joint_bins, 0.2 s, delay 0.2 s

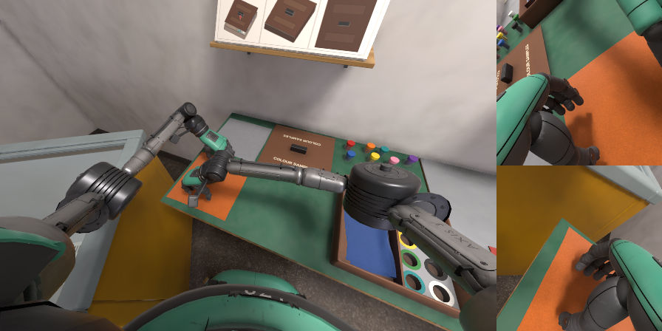R joints 68 0 -94 79 57 -44 10, 379 231 41, 0 1 -100, 26 97 1, 60, tips 15 9 124, 21 84 126, 4 85 125, -12 85 121, -28 87 109. L joints 52 25 -33 53 77 -92 -94, 537 197 39, -1 -1 -100, 23 97 -1, 60, tips 15 -9 124, 21 -84 125, 4 -84 125, -13 -85 122, -28 -87 110. Torso joints 273. Base. Head 8 46. Camera 120 11 561, 62 10 -78, 14 -99 -1

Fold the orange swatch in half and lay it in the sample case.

127 127 128 125 129 129 126 158 128 128 128 128 128 128 128 128 128 128 128 128 128 128 128 129 127 128 124 127 129 126 160 128 128 128 128 128 128 128 128 128 128 128 128 128 128 128 128 128 128 128 128 128
